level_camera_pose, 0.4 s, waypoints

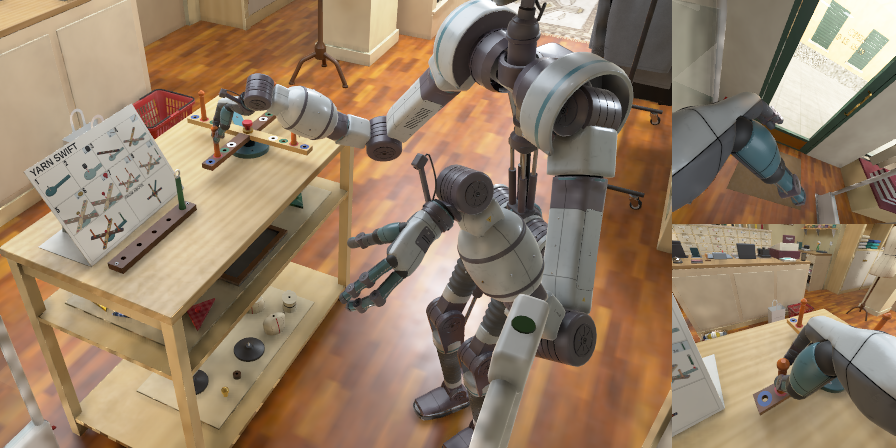R -363 1040 1822, -44 89 -13, -31 -2 95, 2, tips 22 42 153, 24 72 154, 9 56 79. L 42 799 912, -82 57 12, 8 -10 99, 119, tips 21 14 152, 30 -130 154, 6 -130 154. Base. Camera 1182, 1 61 80, 100 -1 0
R409760705456589487469498595002t500500500i500500500m500500500 L510700478418557512508490599119t500500500i500500500m500500500 B500500500

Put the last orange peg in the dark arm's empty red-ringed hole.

R409759705456589487469498595000t503516495i502486495m500499501 L511700478419557513509490599119
